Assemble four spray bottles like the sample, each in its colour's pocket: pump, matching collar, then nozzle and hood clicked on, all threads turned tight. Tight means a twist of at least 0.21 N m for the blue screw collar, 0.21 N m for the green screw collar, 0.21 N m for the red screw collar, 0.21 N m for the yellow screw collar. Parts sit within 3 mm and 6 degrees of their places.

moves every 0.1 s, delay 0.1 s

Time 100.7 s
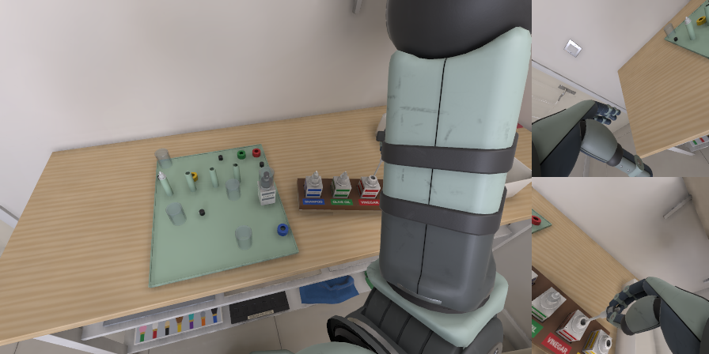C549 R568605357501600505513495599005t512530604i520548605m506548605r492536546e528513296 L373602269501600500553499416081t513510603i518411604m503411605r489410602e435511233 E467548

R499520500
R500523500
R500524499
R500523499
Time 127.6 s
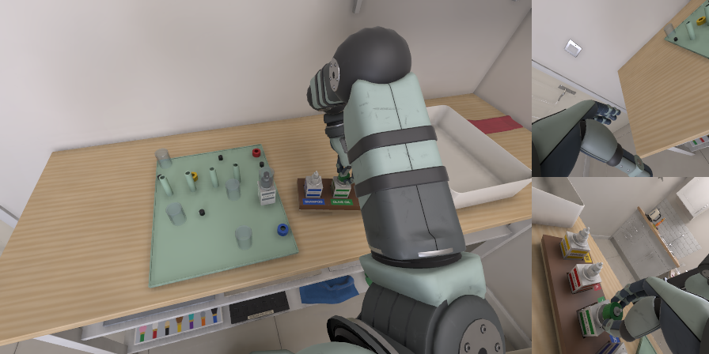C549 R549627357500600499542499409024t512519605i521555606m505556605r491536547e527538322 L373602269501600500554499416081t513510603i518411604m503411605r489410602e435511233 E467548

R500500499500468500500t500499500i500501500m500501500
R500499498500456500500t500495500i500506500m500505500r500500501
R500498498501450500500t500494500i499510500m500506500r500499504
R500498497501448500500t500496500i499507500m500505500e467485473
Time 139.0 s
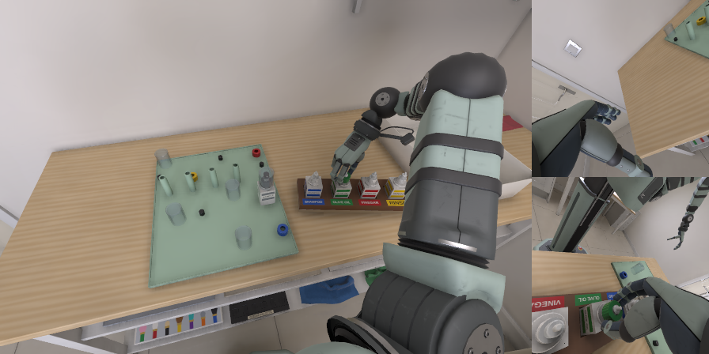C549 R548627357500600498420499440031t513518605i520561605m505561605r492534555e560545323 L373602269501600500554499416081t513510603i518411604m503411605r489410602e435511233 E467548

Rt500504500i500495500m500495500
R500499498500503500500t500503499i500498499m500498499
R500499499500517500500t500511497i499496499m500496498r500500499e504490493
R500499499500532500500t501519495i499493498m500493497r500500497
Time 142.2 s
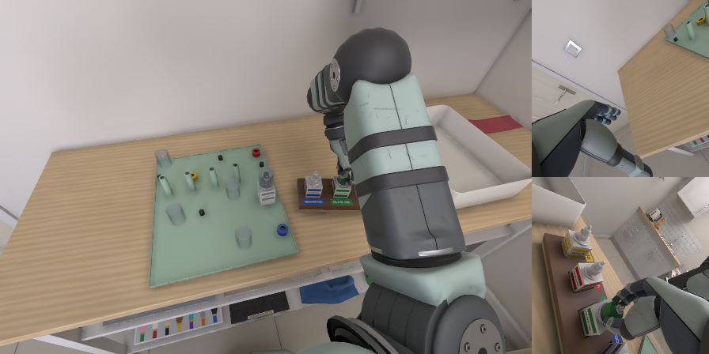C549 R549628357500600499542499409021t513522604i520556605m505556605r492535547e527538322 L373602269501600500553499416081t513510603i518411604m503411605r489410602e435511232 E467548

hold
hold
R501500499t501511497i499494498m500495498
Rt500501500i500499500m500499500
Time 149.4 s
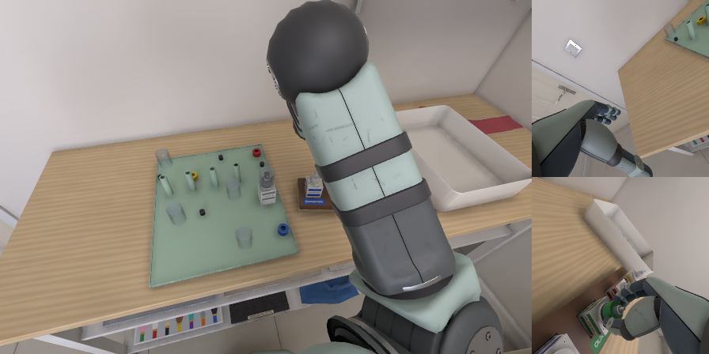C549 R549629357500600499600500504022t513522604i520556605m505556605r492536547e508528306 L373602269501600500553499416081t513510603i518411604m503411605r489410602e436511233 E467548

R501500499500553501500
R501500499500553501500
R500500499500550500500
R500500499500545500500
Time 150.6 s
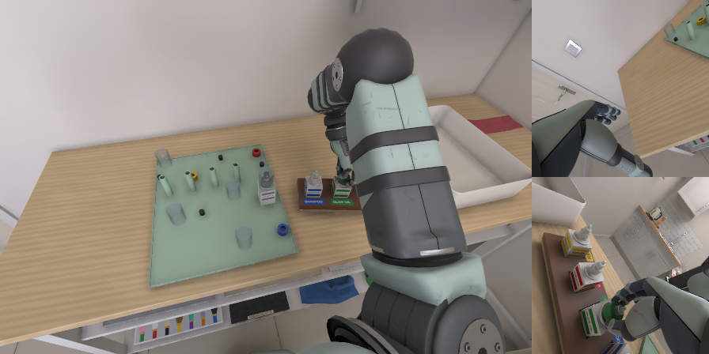C549 R549629357500600500542500409021t509522604i521555605m506556605r492536547e529538322 L373602269501600500553499416081t513510603i518411604m503411605r489410602e435511233 E467548

R500499498500501500500t499500500i499500500m500499500
Rt500499500i500501500m500501500
R500499499500498500500i500501500
R500499499500486500500t501500500i500501500m500501500
R500499498500472499500t501500500i500501500m500501500
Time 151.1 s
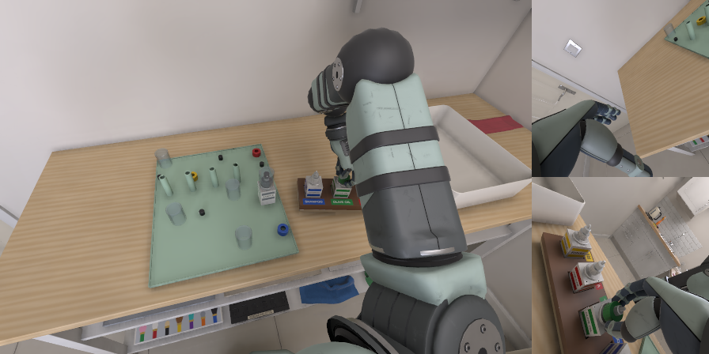C549 R549629357500600499543500409025t508520604i521557605m506557606r492536547e528538322 L373602269501600500553499416081t513510603i518411604m503411605r489410602e435511233 E467548

R499499498501463499500t501496500i500505500m500506500
R500499498501458500500t502494500i500507500r500499504
R500499498500456500500t503496500i499505500r500498505
R501499498500456500500r500498506e472489479
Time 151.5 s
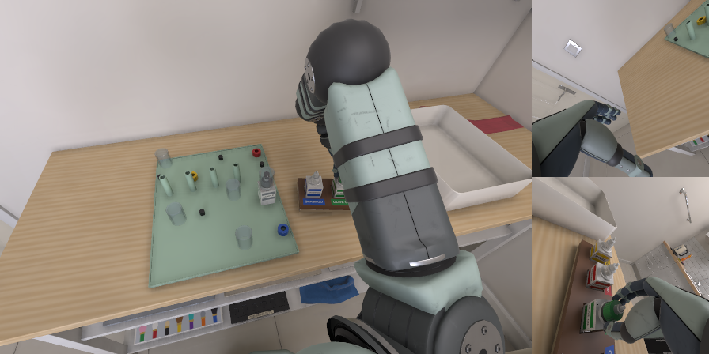C549 R549629357500600500581500442032t510517604i521561605m506562606r492536547e518534316 L373602269501600500554499416081t513510603i518411604m503411605r489410602e436511233 E467548

R501499499500456500500r500499505
R500499499500457500500
R500499500501461500500r500500502
R501499500501467500500
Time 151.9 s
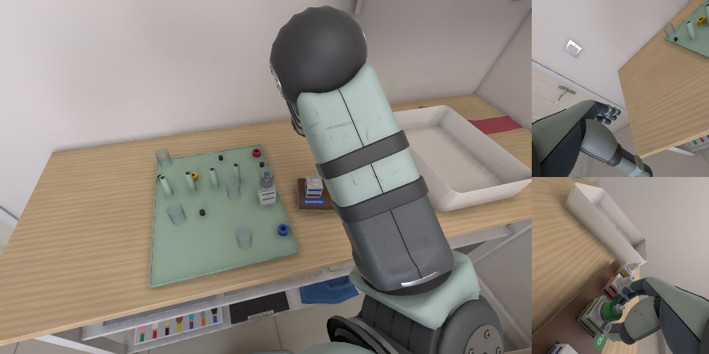C549 R549629356500600499600500504036t512515604i520563605m506564606r492534554e508529307 L373602269501600500554499416081t513510603i518411604m503411605r489410602e436511233 E467548

R501499500500480500500r500500501
hold
hold
hold
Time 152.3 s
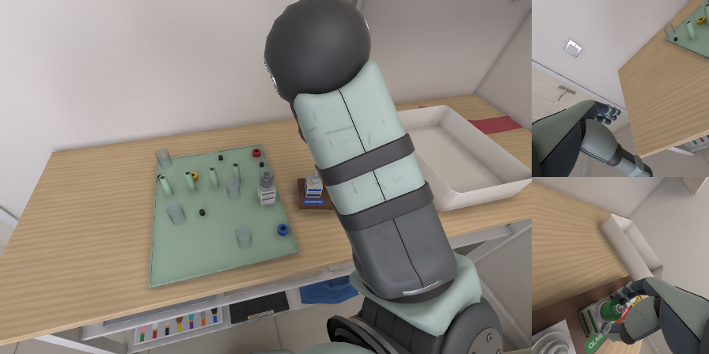C549 R549629357500600499594501535036t512515604i520563605m506564606r492534555e507526304 L373602269501600500554499416081t513510603i518411604m503411605r489410602e435511233 E467548

hold
hold
R502500499
hold
hold
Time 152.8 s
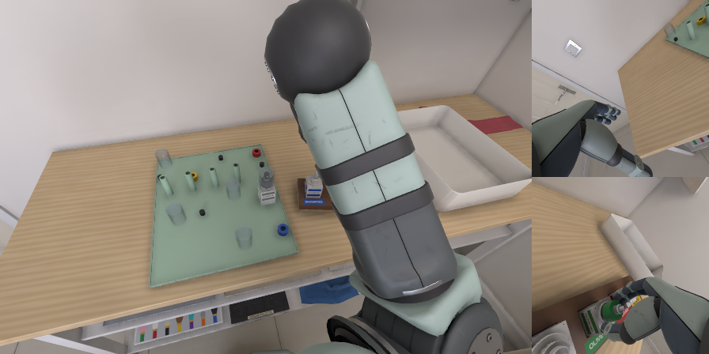C549 R549629357500600499594501534036t512515604i520563605m506564606r492534555e507526304 L373602269501600500554499416081t513510603i518411604m503411605r489410602e435511233 E467548

R500499500
hold
Rt501503500i500497500m499496499
R499497499501500500500t501507500i500493500m499492499
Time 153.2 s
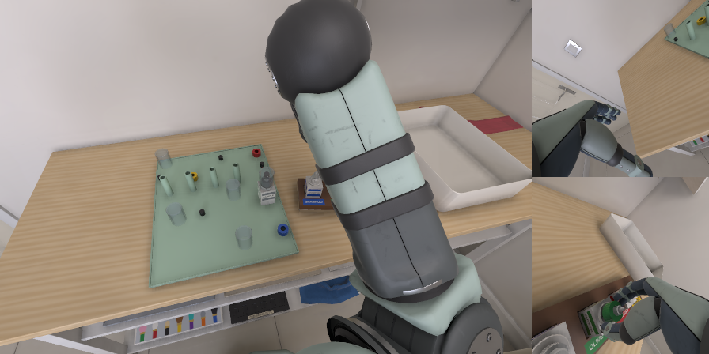C549 R549629357500600499594501534036t512515604i520563605m506564606r492534555e508526304 L373602269501600500554499416081t513510603i518411604m503411605r489410602e435511233 E467548

Rt500510500i500490500m500489500
Rt500502500i500499500m500499500
R500499500t501510498i499496499m500497499r500500499
Rt502520494i499492497m499492496r500500497
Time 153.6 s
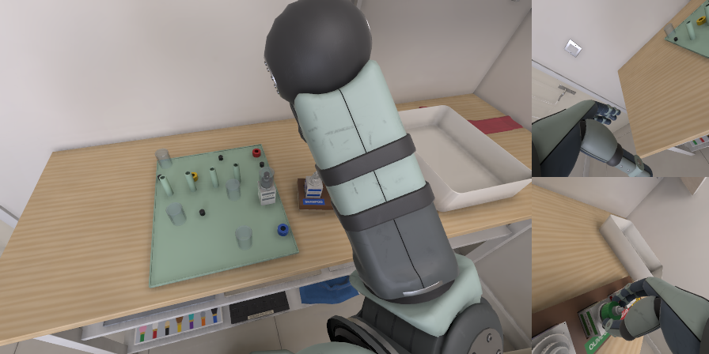C549 R549628357500600500594500534025t513520605i520557606m505557606r492534555e507526304 L373602269501600500554499416081t513510603i518411604m503411605r489410602e435511233 E467548

Rt503526491i499487496m499488495
hold
R501500498500507500500t502525491i498485496m500487495r500500498
R501501498500520500500r500500498
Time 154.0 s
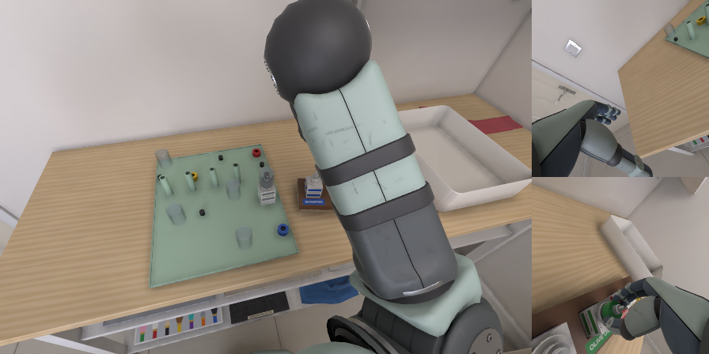C549 R549628357500600500594500534021t513523604i521557605m504556605r492534553e507526304 L373602269501600500553499416081t513510603i518411604m503411605r489410602e435511233 E467548

R500501499500529500500r500500498
R500501500500530500500t505526490i497486495r500500498
R501502499500527500500
R501501498500524500500t509526490m500486494r500501498
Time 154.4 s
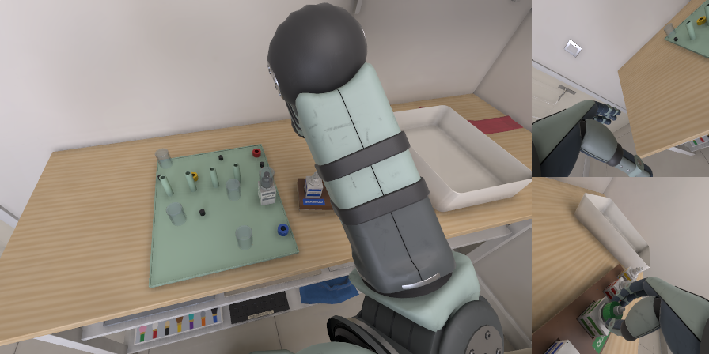C549 R549629357500600500600500499020t508523604i521555605m505556605r492534550e508529308 L373602269501600500553499416081t513510603i518411604m503411605r489410602e435511233 E467548

R500501497500519500500
R500501498500514501500t513526490i498489497m499485494r500501498
R500501498500509501500
Rt515526490r500501499
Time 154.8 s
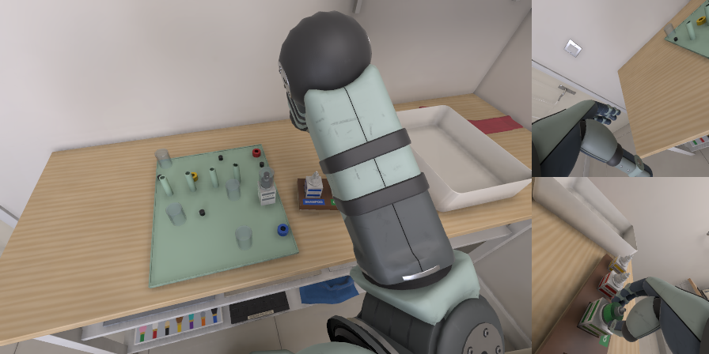C549 R549629357500600500596500471020t505523603i520554605m506557605r492535548e511531311 L373602269501600500554499416081t513510603i518411604m503411605r489410602e435511233 E467548

hold
Rt517526490i497489496r500501499
hold
Rt508514496i498493498m500492497
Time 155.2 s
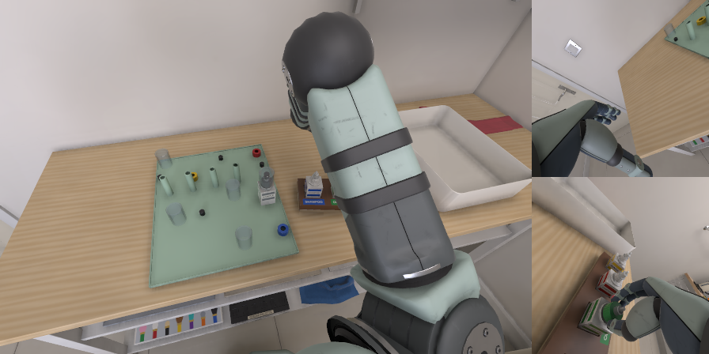C549 R549629357500600500595500468020t507524604i521555605m505556605r492536547e512531312 L373602269501600500554499416081t513510603i518411604m503411605r489410602e435511233 E467548

Rt498500500i500499500m501500500r500500501
R500500498i501500500m500501500
Rt499500500i500501500
R500500499t501500500m499501500
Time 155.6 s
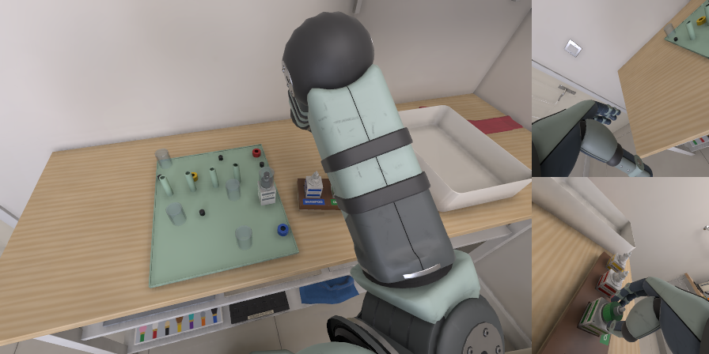C549 R549629357500600500595500468023t505522604i521556605m506558605r492536547e512531312 L373602269501600500553499416081t513510603i518411604m503411605r489410602e435511233 E467548

Rt501499500i499501500m500501500
R500500499500494500500t502495500i499505500m500505500r500499500
R500499499500483500500t505492500i499508500m500506500r500498503
R500498499500474500500t505494500r500499504
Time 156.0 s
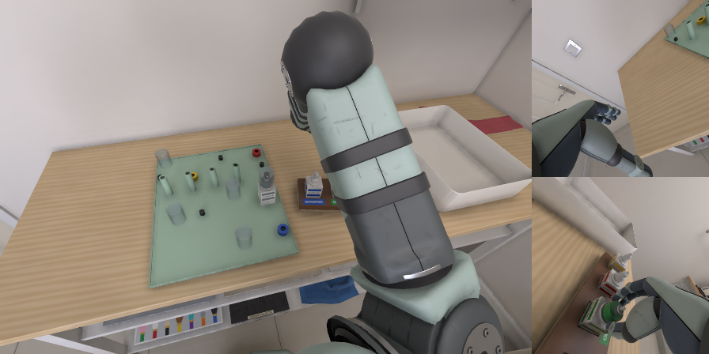C549 R549629357500600500597500474029t507519604i521559605m505561605r492536548e512531311 L373602269501600500553499416081t513510603i518411604m503411605r489410602e435511233 E467548

R501498498500468499500t504498501i499503500m500501500r500499505
R501499499500466499500t503500501r500499505
R500499500500469500500i500499500
R500499499500478500500i500499500
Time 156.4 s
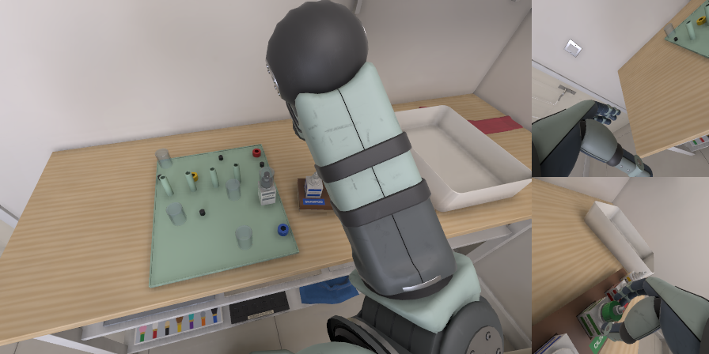C549 R549629357500600499598500521037t512515605i520564605m505564605r492534554e508528306 L373602269501600500554499416081t513510603i518411604m503411605r489410602e436511233 E467548

Rr500500501
R501500500500498500500
R501500500
hold
